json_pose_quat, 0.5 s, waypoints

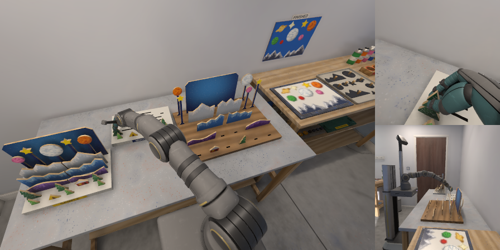R 671 317 83, 2 49 -87, 99 -10 -3, 3, tips 13 31 105, 19 46 106, 3 48 105. Base. Head -18 49. Camera 14 135 760, 62 -20 -75, -31 -95 0
{"arm": {"position": [0.671, 0.317, 0.083], "rotation": [0.181, -0.719, -0.647, -0.180], "gripper": 0.003, "thumb": [0.013, 0.031, 0.105], "index": [0.019, 0.046, 0.106], "middle": [0.003, 0.048, 0.105]}, "base": [0.000, 0.000, 0.000], "head": [-0.314, 0.855]}

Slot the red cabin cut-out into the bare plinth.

{"arm": {"gripper": 0.017, "thumb": [0.013, 0.024, 0.105], "index": [0.019, 0.055, 0.106], "middle": [0.003, 0.054, 0.105]}}
